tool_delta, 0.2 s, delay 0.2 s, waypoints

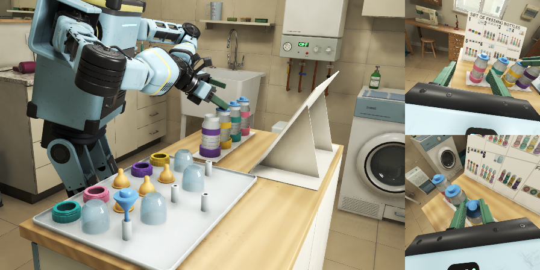R 75 264 1153, 77 54 34, 41 0 -91, 30. L 72 255 1417, 84 18 -51, -52 1 -85, 74. Base. Camera 416, 1 31 95, 100 -5 0

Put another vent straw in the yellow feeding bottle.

R506502496500499500508 L500500501500500499500 B500500500
